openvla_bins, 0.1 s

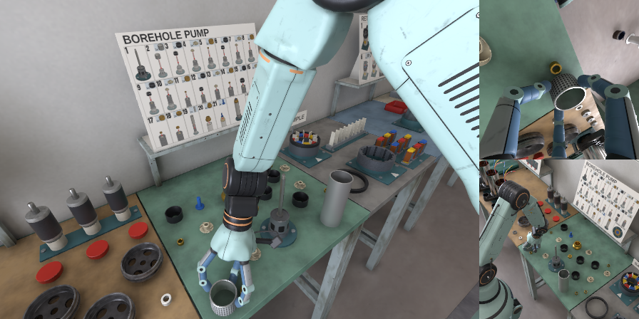R -25 275 506, -13 96 23, -40 16 -90, 55, tips 0 -23 147, 36 20 147, -36 20 147. Base. Camera 1336, -3 -84 -55

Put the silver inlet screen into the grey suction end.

128 128 128 128 128 128 67 128 128 128 125 127 128 131 128 128 128 128 128
